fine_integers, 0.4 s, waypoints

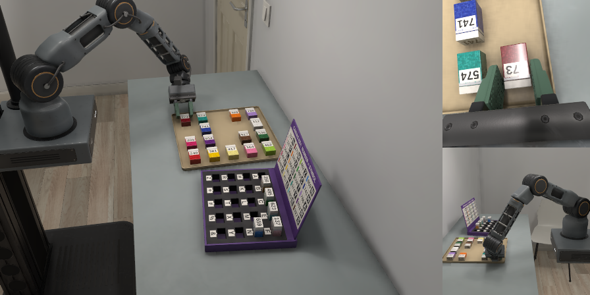R 490 135 29, 2 -73 -68, -100 -3 1, 37. Base. Camera 383 -1138 804, 15 79 -59, 98 -18 2
49046,13478,2926,17647,-17080,7622,3747,0,0,0

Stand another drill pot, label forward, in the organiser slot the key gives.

49038,13494,3227,17647,-17094,7618,2933,1,0,-7
